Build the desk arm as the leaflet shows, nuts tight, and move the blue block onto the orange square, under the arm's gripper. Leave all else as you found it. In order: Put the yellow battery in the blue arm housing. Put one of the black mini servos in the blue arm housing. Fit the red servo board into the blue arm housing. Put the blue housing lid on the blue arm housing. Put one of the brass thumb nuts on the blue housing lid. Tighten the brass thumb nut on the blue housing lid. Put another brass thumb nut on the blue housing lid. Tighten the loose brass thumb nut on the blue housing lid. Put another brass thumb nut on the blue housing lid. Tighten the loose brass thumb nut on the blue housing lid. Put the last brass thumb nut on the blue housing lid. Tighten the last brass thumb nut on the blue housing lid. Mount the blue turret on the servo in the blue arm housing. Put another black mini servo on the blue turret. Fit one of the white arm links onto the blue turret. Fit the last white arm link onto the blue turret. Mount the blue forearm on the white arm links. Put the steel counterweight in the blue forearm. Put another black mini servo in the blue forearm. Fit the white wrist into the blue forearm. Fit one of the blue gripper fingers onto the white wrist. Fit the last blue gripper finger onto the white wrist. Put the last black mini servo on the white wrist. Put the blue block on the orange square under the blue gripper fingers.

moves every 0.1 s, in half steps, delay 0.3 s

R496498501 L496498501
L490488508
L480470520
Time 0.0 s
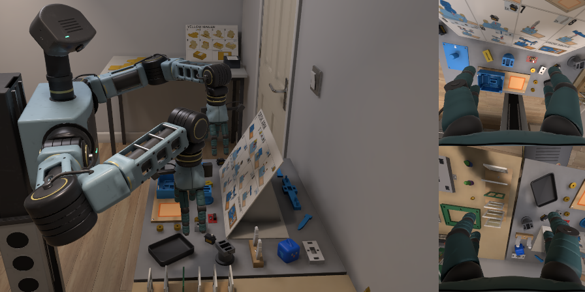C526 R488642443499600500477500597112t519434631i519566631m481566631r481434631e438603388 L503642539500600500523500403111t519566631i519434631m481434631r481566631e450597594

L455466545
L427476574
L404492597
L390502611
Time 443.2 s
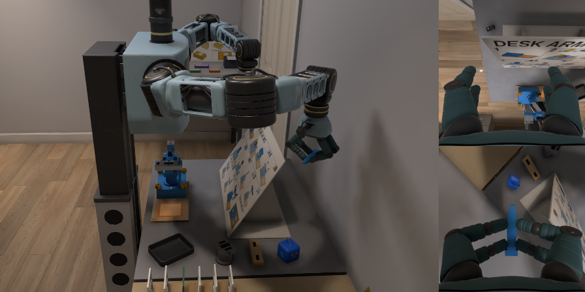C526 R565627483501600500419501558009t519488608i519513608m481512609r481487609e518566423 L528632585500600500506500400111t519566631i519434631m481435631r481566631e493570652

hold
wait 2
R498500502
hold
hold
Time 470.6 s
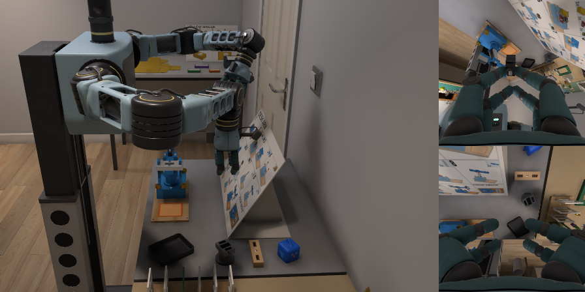C526 R509639485500600500507500400033t519475609i519525609m481525610r481475609e475574417 L506616562459582461571501429008t519510630i519486631m481497629r481507629e474582635

L370508379500548502500e558506412
L369516381498546502500e557506399
L375530386498546502500
L392566403498546502500
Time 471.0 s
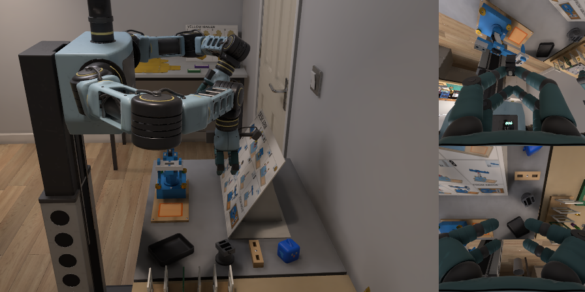C526 R509639485500600500507500400033t519475609i519525609m481525610r481475609e475574417 L487617544451583473550502414008t519510630i519486631m481497629r481507629e482583625

L417602424498546502500
L445626454498544502500
L469630476498540500500
L485596491498528500500
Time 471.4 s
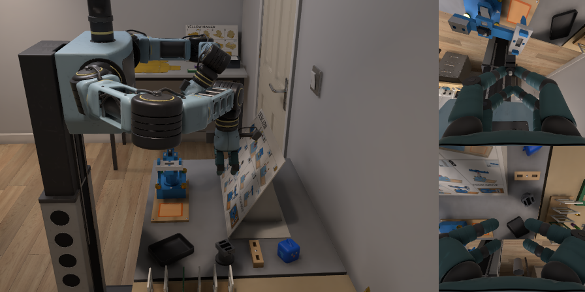C526 R509639484500600500507500400033t519475609i519525609m481525610r481475609e475574417 L469623527445582486527502404008t519510630i519486631m481497629r481507629e489586608

L492556499
hold
hold
L498502502
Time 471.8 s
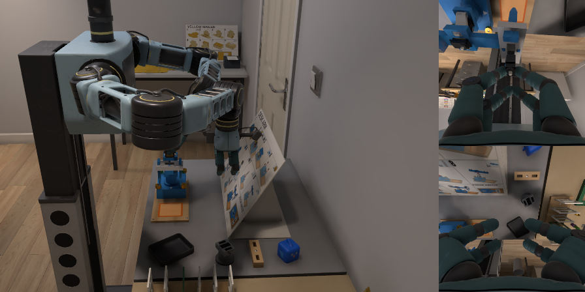C526 R510639484500600500507500400033t519475609i519525609m481525610r481475609e475574417 L464641523442581497508502400008t519510630i519486631m481497629r481507629e490594600

hold
hold
hold
hold
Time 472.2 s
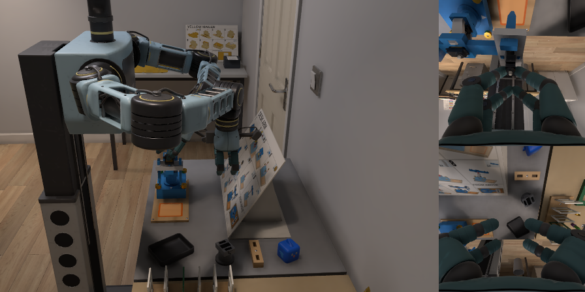C526 R510639484500600500507500400033t519475609i519525609m481525610r481475609e475574417 L464643523442582498506502400008t519510630i519486631m481497629r481507629e490594600

hold
L498500504
Lt500485493i500525487
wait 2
L498498502498500500500
L498498506490500503500
L497498508480500507500
L497498512469500510500
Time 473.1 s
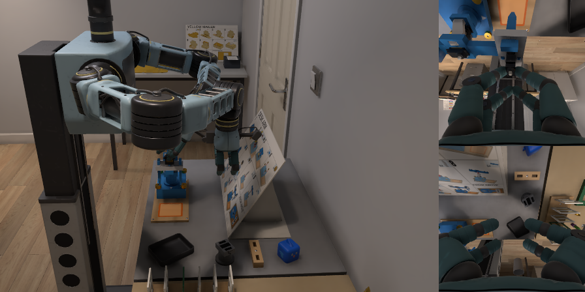C526 R510639484500600500507500400033t519475609i519525609m481525610r481475609e475574417 L464643523442582498506501400008t519510630i519486631m481497629r481507629e490594601

L497500514467500512500
L497504512473500508500
L498510506
L500510506
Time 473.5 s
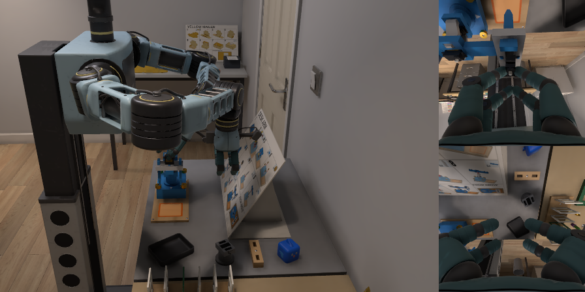C526 R510639484500600500507500400033t519475609i519525609m481525610r481475609e475574417 L464643524439578487506489401008t519510630i519486631m481497629r481507629e487597607

L504508506498500502500
L505506508
L504504506504500500500
L500504502508500499500
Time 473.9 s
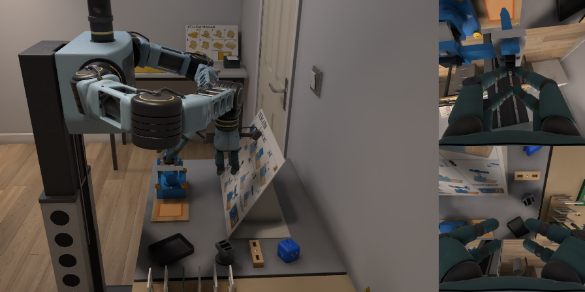C526 R509639484500600500507500400033t519475609i519525609m481525610r481475609e475574417 L464644525437576482507482402008t519510630i519486631m481497629r481507629e485600610

L498506496516498495500
L497508492523498491500
L495510490525498492500
L493510490523500491500
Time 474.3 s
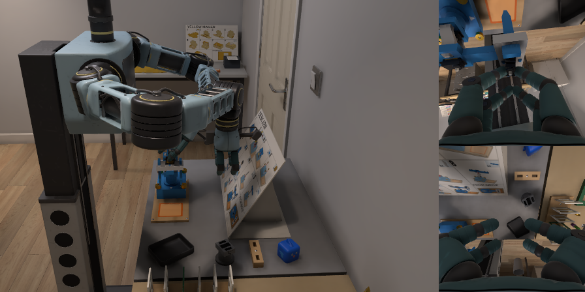C526 R510639484500600500507500400033t519475609i519525609m481525610r481475609e475574417 L464645525437576485507486401008t519510630i519486631m481497629r481507629e486599609

L493510490521500491500
L495508490518500493500
L495506492514500495500
hold
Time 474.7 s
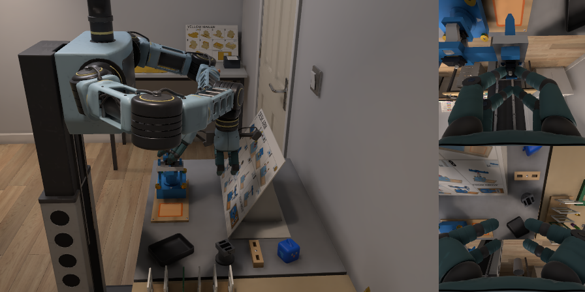C526 R510639484500600500507500400033t519475609i519525609m481525610r481475609e475574417 L464647524441580494507498400008t519510630i519486631m481497629r481507629e488597603

hold
hold
hold
Lt500493497i500514494m500510494r500489495
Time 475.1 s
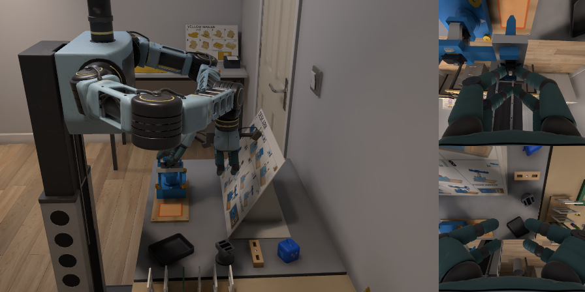C526 R510639484500600500507500400033t519475609i519525609m481525610r481475609e475574417 L464648522442582499507504400008t519510630i519486631m481497629r481507629e489596599

Lt500499500i500499500m500501500r500501500
Lt500502500i500498500m500498500r500502500
Lt500504500i500496500m500496500r500504500
Lt500507500i500494500m500489500r500506500
Lt500507500i500494500m500488501r500507501
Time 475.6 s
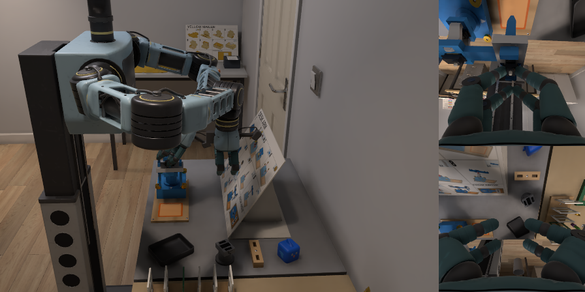C526 R510639484500600500507500400033t519475609i519525609m481525610r481475609e475574417 L464648522442582499507504400011t519511631i519484631m481496630r481510630e489596599

Lt500504500i500498500m500490501r500506501
Li500502500m500494501r500505501
Lm500496501
Li500502500
